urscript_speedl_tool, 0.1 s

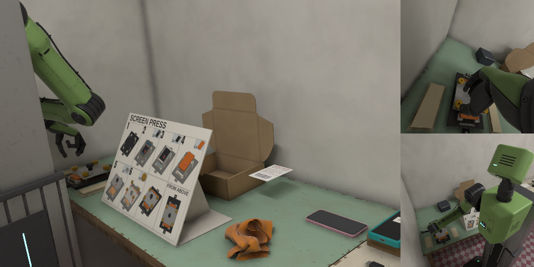R -531 426 1484, -4 100 3, 93 3 36, 31, tips 15 24 124, 24 69 125, 6 70 125, -10 40 66. Base. Camera 528, -3 26 97, 99 10 0

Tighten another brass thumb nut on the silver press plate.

speedl(in_tool([0.000, 0.000, 0.000, 0.00, 0.00, 0.00]), a=5)
rq_move(173)
set_thumb([0.000, 0.000, 0.000])
set_index([0.000, 0.000, 0.000])
set_middle([0.000, 0.000, 0.000])
set_ring([0.000, 0.000, 0.000])
set_base([0.000, 0.000, 0.00])
